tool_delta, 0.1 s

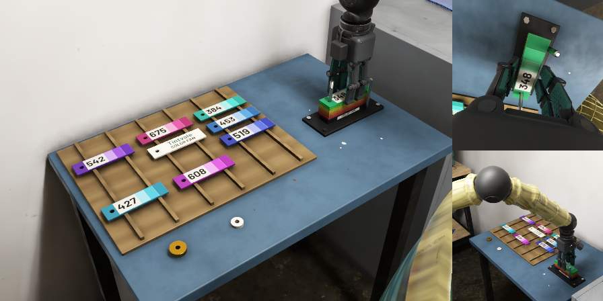R 252 647 989, 0 100 -1, 55 0 -84, 43. Base. Camera 1500, -2 64 77, 100 3 0

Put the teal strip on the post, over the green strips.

R500500497500500500507
